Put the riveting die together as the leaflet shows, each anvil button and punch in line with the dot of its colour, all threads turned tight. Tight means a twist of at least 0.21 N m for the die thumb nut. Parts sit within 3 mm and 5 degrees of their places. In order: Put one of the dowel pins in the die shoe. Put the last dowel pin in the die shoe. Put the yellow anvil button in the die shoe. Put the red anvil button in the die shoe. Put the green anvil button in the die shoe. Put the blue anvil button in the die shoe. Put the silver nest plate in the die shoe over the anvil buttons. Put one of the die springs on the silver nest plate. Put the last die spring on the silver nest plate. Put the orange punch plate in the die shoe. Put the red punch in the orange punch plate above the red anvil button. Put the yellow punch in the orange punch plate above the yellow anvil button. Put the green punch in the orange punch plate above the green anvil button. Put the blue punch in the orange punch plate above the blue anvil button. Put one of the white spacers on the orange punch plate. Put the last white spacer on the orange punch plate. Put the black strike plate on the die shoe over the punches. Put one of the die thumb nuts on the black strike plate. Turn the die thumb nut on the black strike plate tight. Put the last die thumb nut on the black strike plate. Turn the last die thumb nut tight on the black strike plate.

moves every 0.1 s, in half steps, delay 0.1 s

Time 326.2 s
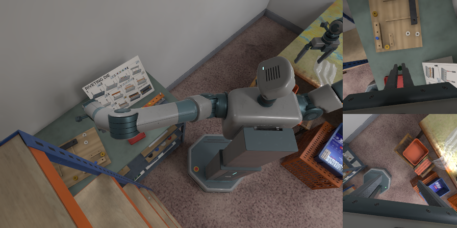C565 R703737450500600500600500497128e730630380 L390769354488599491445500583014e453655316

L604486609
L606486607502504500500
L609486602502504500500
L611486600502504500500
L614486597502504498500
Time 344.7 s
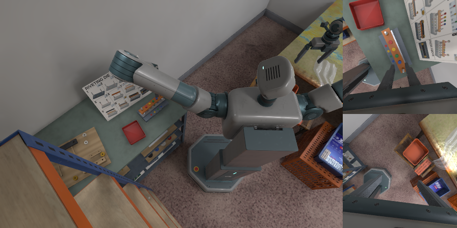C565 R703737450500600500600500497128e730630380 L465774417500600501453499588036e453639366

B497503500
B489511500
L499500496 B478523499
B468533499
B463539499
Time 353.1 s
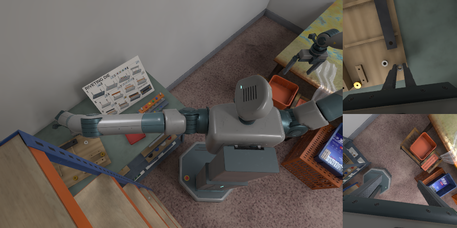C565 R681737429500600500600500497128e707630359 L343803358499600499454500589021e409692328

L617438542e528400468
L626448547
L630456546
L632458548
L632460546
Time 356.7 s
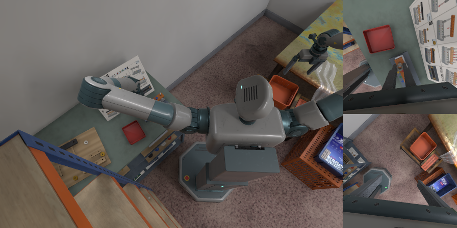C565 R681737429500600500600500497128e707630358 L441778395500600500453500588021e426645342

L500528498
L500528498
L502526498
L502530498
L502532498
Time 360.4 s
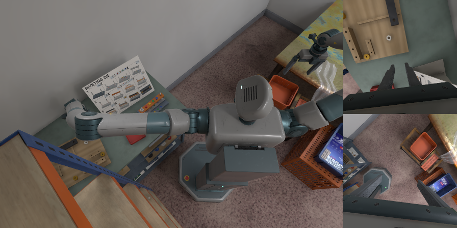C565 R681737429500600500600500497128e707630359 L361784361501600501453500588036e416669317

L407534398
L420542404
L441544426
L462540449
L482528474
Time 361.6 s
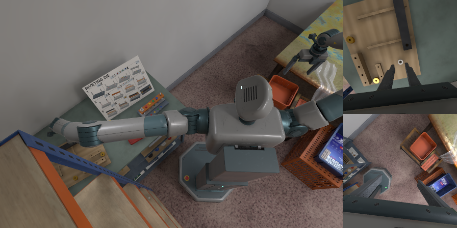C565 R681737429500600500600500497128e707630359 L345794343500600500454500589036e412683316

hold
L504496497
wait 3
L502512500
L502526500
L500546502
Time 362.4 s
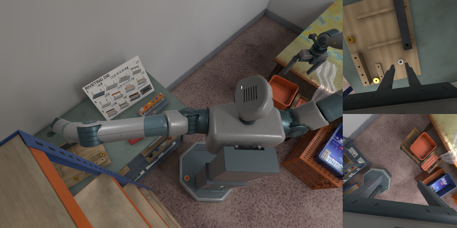C565 R681737429500600500600500497128e707630359 L345795343500600500454500589036e412682316

L500556500
L500560500
L500558500
L500546500
L502536500
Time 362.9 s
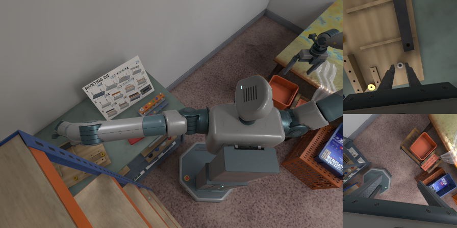C565 R681737429500600500600500497128e707630359 L345806343501600500454500589036e410689319

L502520498
hold
hold
hold
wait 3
L502498498500500500464
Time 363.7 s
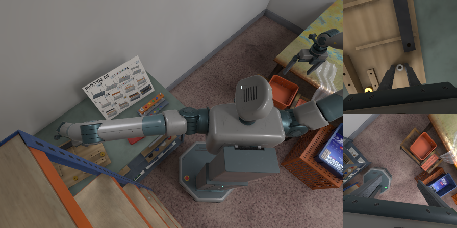C565 R681737429500600500600500497128e707630359 L345810343500600500454500589036e410693321

hold
hold
hold
L502486500
L504466501
L511434507500502502500
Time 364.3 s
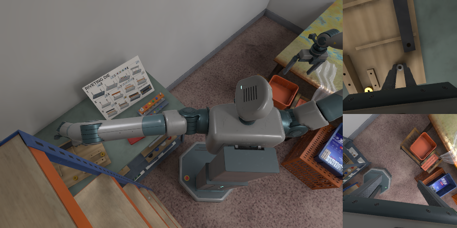C565 R681737429500600500600500497128e707630359 L345809343500600500454500589023e410693321

L524404515500504500500
L545386530502506500500
L563382546502508500500e530400471
L581396561502510500500
L598416575500512498500
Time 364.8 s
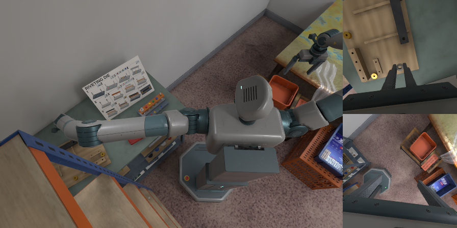C565 R681737429500600500600500497128e707630359 L351791349499600500457500590023e414678315

L609438584500512498500
L615452587500514498500
L621462586502514498500
L623466586502514498500
L625468585502514498500
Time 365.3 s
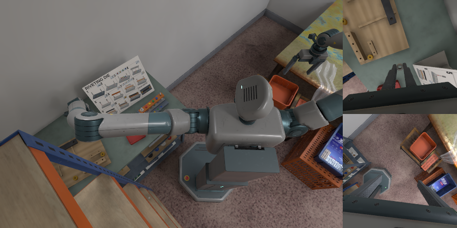C565 R681737429500600500600500497128e707630359 L373779366499600499465500594023e419662315

L625468583502514498500
L627468583502514498500
L629468581502514498500
L629466581502514498500
L628468579502516498500e512468545
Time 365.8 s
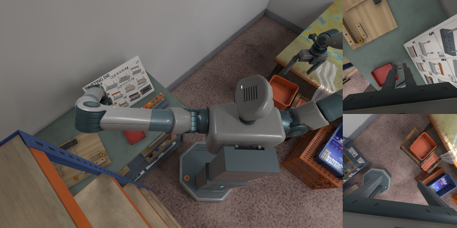C565 R681737429500600500600500497128e707630359 L398773383499600500475500597023e423652321

L630468576502516498500e511470549
L630468575500514498500e508476553
L632468574500514498500
L631468572502514500500
L631468570502514498500
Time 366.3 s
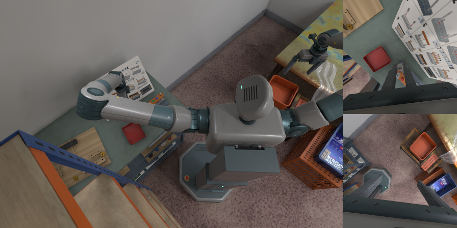C565 R681737429500600500600500497128e707630359 L424766399499600499485501599023e425646331

L631468570502514498500
L633468568502514498500
L635472568502516498500e513490591
L635488566502514498500
L630512564502514498500
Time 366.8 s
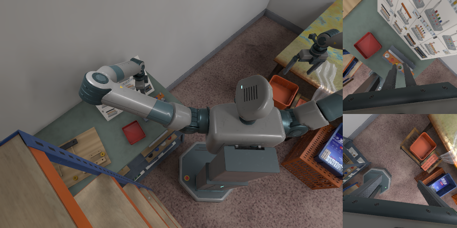C565 R681737429500600500600500497128e707630359 L450760413499600500495500600023e427644346

L619544556502512498500
L597576545502510498500
L569590531501508496500
L541584516
L519560507
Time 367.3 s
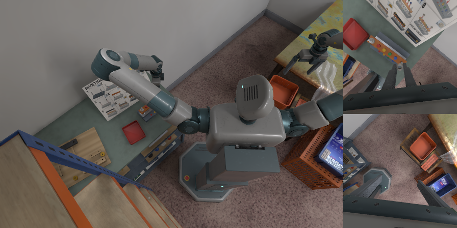C565 R681737430500600500600500497128e707630359 L471772423499600499503501600023e433645373

hold
hold
L500502498
hold
hold
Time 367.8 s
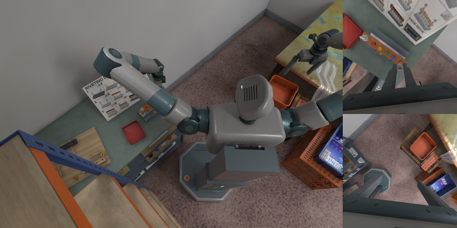C565 R681737429500600500600500497128e707630358 L472778424500600500503500600023e433649379

hold
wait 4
L498500498
hold
hold
hold
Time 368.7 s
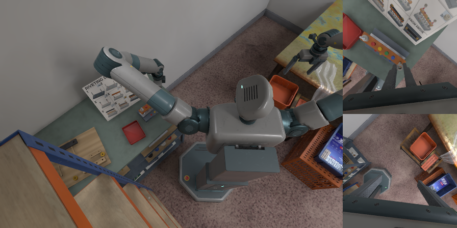C565 R681737429500600500600500497128e707630358 L472778424500600500503500600023e433649379

hold
L500506498
L500516500500498500500
L500524500
L500526500
L500526498
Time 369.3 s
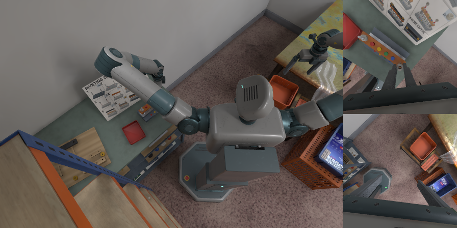C565 R681737429500600500600500497128e707630358 L472781424500600500503500600023e433650381

L502526498
L501528496e508514529
L502530498e508516529
L500530498
L500526498
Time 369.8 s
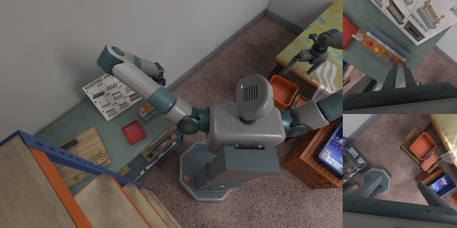C565 R681737429500600500600500497128e707630358 L472786424500600500503500600023e433653386

L500516498
hold
hold
hold
hold
L500498498500500502525
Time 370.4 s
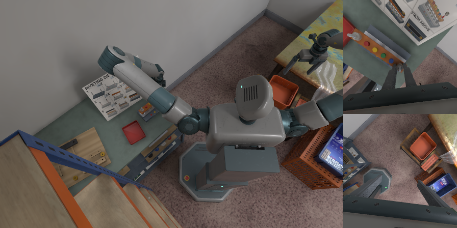C565 R681737429500600500600500497128e707630358 L472789424500600500502500600023e433655388

hold
hold
L499498496500500500500
L499488496
L500468498
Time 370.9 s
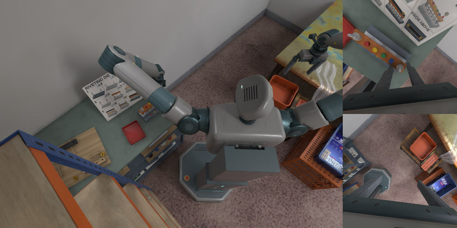C565 R681737429500600500600500497128e707630358 L472789424500600500503500600048e433655388

L491442493
L475418483500498502500
L447416465501494504500
L416434449499490506500
L390462435499488508500e472480385
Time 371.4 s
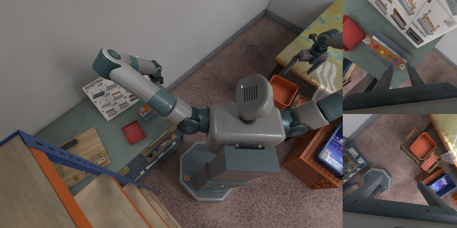C565 R681737429500600500600500497128e707630358 L465776420498600501500499600048e430647372

L375488429499486508500e477486394
L366500426497486510500
L366506424497486510500
L366508422498486512500
L366510422498486512500
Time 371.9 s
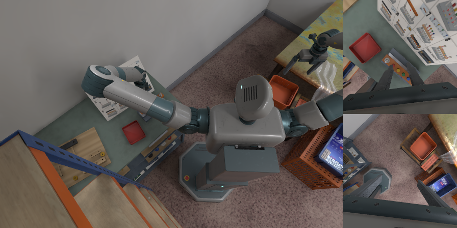C565 R681737429500600500600500497128e707630358 L442775407494600500492500600048e427645354

L366510422498486512500
L366508422497486510500
L364508422497486510500
L364508422497486510500
L366508424498486512500e498502472
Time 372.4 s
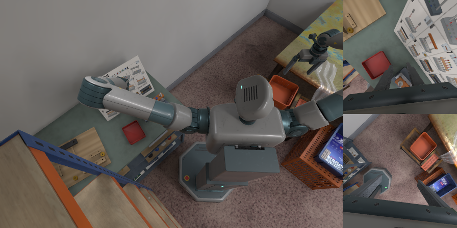C565 R681737429500600500600500497128e707630358 L416777393488599498482500598048e427644341

L366508424498486512500e497506476
L366508424496486513500
L366508424495486511500
L368508424497486510500
L368508424497486510500
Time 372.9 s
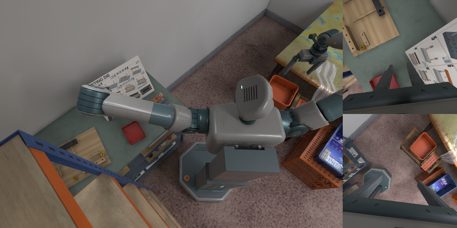C565 R681737429500600500600500497128e707630359 L389779378482598495473500596048e425646335

L368508422497488510500
L368508424495486511500
L368508424495486511500
L368506424495486511500
L368506424495486511500
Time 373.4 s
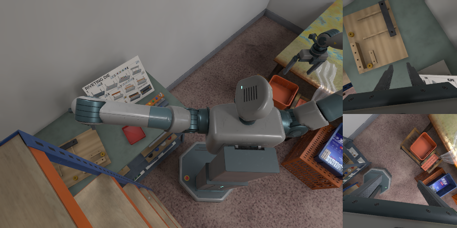C565 R681737429500600500600500497128e707630359 L362781363477597491463500593048e421654329

L368506424495486511500
L368508424495486511500
L368508426495486511500
L368510426495488511500
L370512425495488511500
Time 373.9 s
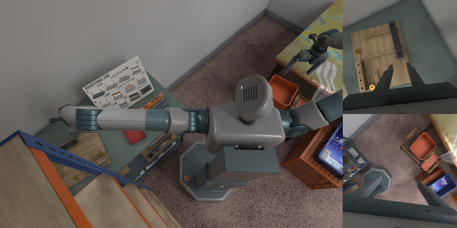C565 R681737429500600500600500497128e707630359 L335784348472595486455500589048e415667326

L374520427495488511500
L381530430495486511500
L401538443495488509500
L430540459
L458532478497496507500
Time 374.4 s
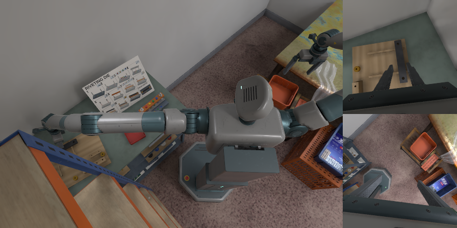C565 R681737429500600500600500497128e707630359 L312790334469593481447500585048e409690330

L480518489
hold
hold
hold
hold
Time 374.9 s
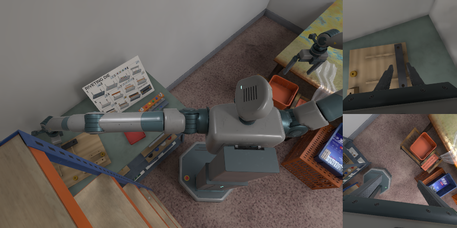C565 R681737429500600500600500497128e707630359 L308793333467592480446500584048e408699334

hold
hold
hold
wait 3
L504496499
hold
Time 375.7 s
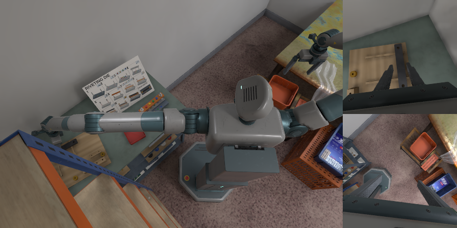C565 R681737429500600500600500497128e707630359 L308793333467592479446500584048e408699334

hold
hold
hold
L502514498
L502534500500502498500
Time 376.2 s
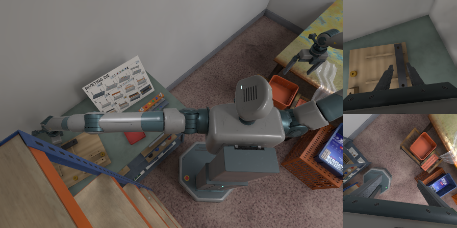C565 R681737429500600500600500497128e707630359 L308793333467592479446500584048e408699334

L504556501
L502566502502502498500
L502560500
L502546500
L502524500
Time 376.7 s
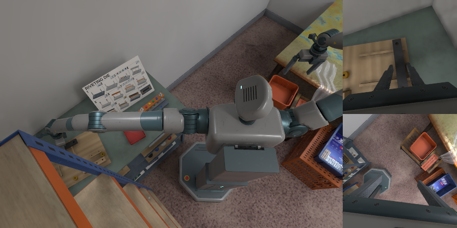C565 R681737429500600500600500497128e707630359 L308805333469593480447500585048e407709340

L502510500
hold
hold
hold
hold
hold
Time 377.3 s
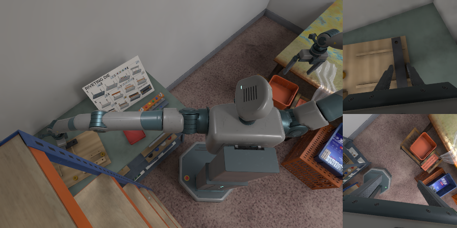C565 R681737429500600500600500497128e707630359 L308807333468593480447500585048e407711341

L502496498500500500460
L502496498500500500460
L504496497500500500460
L502498498500500500490
L502498498500500500490
L502498498500500500490
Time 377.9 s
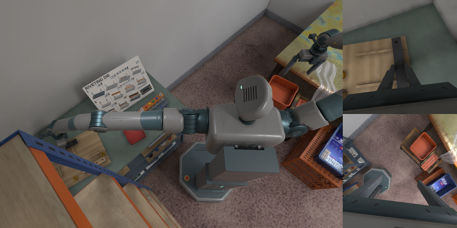C565 R681737429500600500600500497128e707630359 L308807333468593480447500585035e407711341

L502490498
L502478500
L504460497
L502440498
L503432495
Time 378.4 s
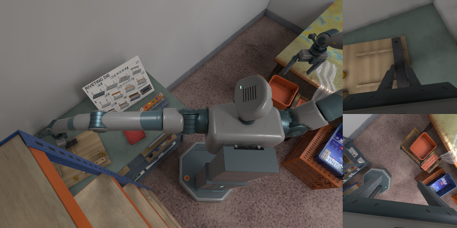C565 R680737429500600500600500497128e707630359 L308806333469593480447500585036e407709340

L504436499
L504454499
L502472500
hold
hold
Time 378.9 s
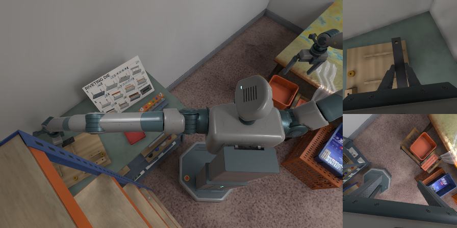C565 R681737429500600500600500497128e707630359 L308796333469593480447500585036e407701335

hold
hold
B500499500
L504494497498500502500 B503491500
B508477501
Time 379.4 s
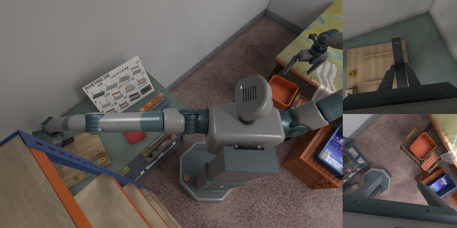C565 R681737429500600500600500497128e708630359 L308796333469593480447500585036e408701335

B513462501
B515452501
L514480502 B516450501
B515455501
B511467501
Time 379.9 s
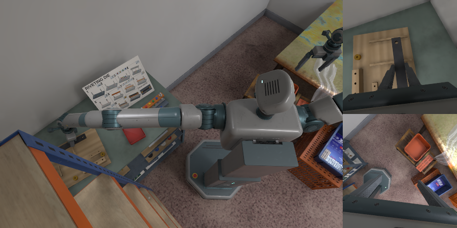C565 R704738436499600500600501497128e727631364 L331794339468592480446500584036e426699339

B505484501
hold
hold
hold
hold
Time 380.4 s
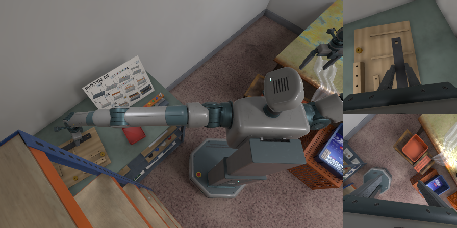C565 R706736438500600500600500497128e735630367 L335797339469593480446500584036e435701342

hold
hold
hold
hold
hold
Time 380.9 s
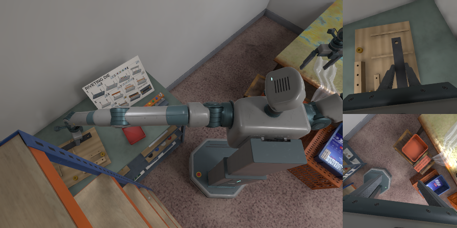C565 R708737438500600500600500497128e735630367 L336795340468593480446500584036e435701342

hold
hold
hold
L514478500500506500500
L527466502500514500500
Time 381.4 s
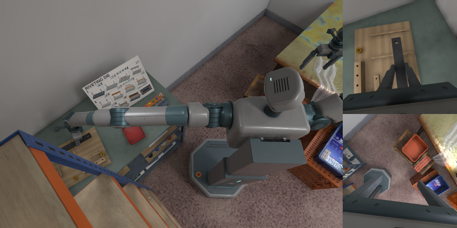C565 R708737438500600500600500497128e735630367 L336795340468593480446500584036e435700342

L545454506500526500500
L566448509500536502500
L581452515500544500500
L587458518502548500500
L588468522502550498500
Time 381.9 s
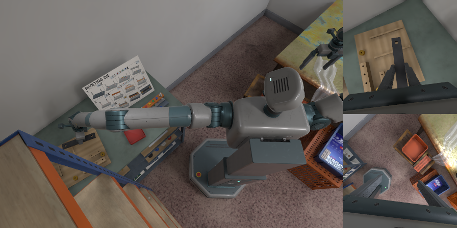C565 R708737438500600500600500497128e735630367 L346788342464592486465500594036e438682331

L588474522502550498500
L586478523500550498500
L586480523500550500500
L586480523500552500500
L586482525500552500500
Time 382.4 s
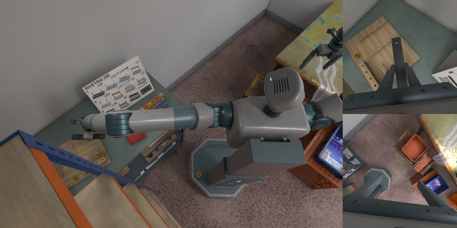C565 R708737438500600500600500497128e735630368 L363784347462592500500500600036e446666320

L584482525500552498500
L582484527500550498500
L578482528500550500500
L579484530500550500500
L579482530500550500500
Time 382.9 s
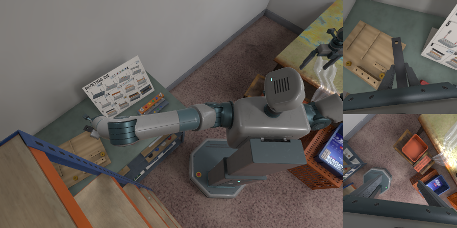C565 R708737438500600500600500497128e735630368 L379781352465593513536501593036e452659310

L579482532500552500500
L577482534502552500500
L577482534502552500500
L576482536502550500500
L576482538500550500500
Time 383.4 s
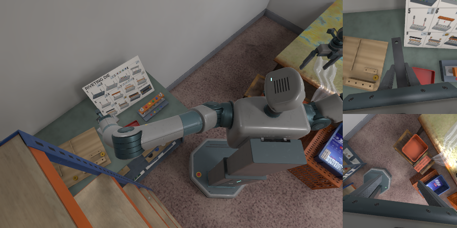C565 R708737438500600500600500497128e735630368 L394779359472593524567501574036e458659299

L576482538500550500500
L574482540500550500500
L574482540502550500500
L572482543502550500500
L571482545502552500500
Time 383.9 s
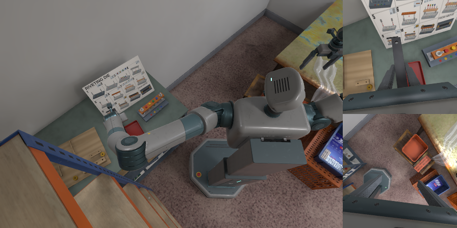C565 R708737438500600500600500497128e735630368 L410776368484593533590501543036e461664290

L571482545500552500500
L571482547500552500500
L569482547500550500500
L569482549502550500500
L569482549502550500500
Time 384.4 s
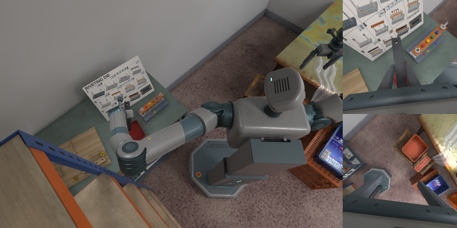C565 R708737438500600500600500497128e735630368 L424774378497593536600500508036e460669288

L568482551502550500500
L568482553502550500500
L566482554502550500500
L564482556502552500500
L564484556502552500500
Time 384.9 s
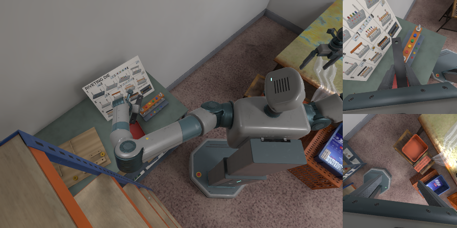C565 R708737438500600500600500497128e735630368 L436772388508593535597500476036e457672291

L564486558500552500500
L562490558500550500500
L562496558500550500500
L558502559502548500500
L554508555502546500500
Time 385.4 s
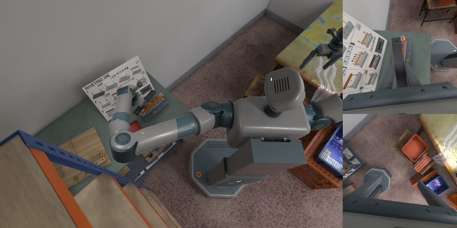C565 R708737438500600500600500497128e735630368 L448771400520593529582500443036e449678300

L544516544502536498500
L533520532502526498500
L518516516
hold
L504498499
